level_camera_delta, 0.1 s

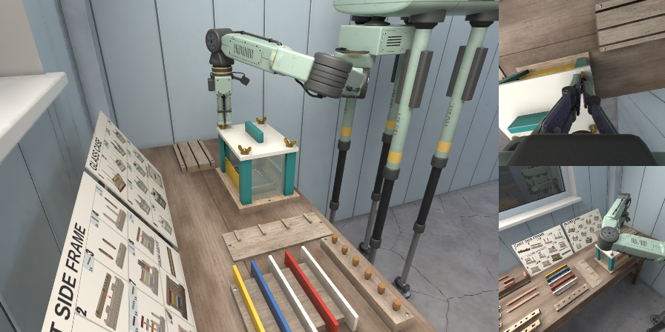R -87 316 972, 0 100 0, -14 0 99, 3. Base. Camera 1252, 0 45 89, 100 1 0

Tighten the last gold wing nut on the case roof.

R500500498499528501497 B500500500
